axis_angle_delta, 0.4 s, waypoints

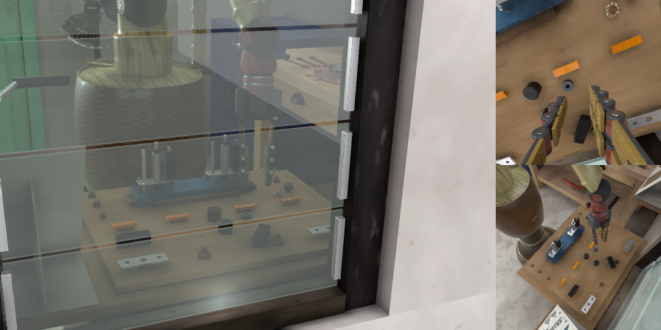R 641 39 109, 16 -8 -98, 41 91 -1, 31. Base. Camera 1772 -566 596, -83 43 -34, 45 89 2

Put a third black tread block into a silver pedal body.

position: 7.6 -2.4 -2.7; rotation: -0.44 -0.74 -0.51 28.6
base: 0.0 0.0 0.0
